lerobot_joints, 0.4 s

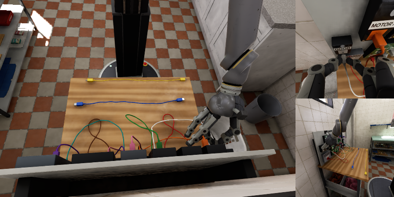R joints -20 57 6 94 80 -34 56, 760 207 1000, 67 -14 -73, -24 -97 -3, 9, tips 0 -19 176, 30 102 174, 0 13 178, -30 95 176. Torso joints 965. Camera 862 -120 1565, -45 17 -88, 16 98 11
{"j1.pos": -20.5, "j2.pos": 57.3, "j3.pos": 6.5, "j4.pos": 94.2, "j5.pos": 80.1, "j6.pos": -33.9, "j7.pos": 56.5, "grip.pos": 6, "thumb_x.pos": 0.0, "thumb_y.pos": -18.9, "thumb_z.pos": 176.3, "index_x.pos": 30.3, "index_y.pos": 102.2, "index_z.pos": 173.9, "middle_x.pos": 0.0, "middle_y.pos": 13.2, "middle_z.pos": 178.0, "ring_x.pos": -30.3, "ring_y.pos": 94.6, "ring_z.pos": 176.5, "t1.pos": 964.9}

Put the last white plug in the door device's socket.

{"j1.pos": -20.2, "j2.pos": 58.1, "j3.pos": 6.3, "j4.pos": 92.4, "j5.pos": 81.0, "j6.pos": -33.2, "j7.pos": 54.5, "grip.pos": 0, "thumb_x.pos": 0.0, "thumb_y.pos": -7.8, "thumb_z.pos": 172.3, "index_x.pos": 30.3, "index_y.pos": 106.8, "index_z.pos": 170.7, "middle_x.pos": 0.0, "middle_y.pos": -1.4, "middle_z.pos": 171.7, "ring_x.pos": -30.3, "ring_y.pos": 94.5, "ring_z.pos": 176.5, "t1.pos": 964.9}
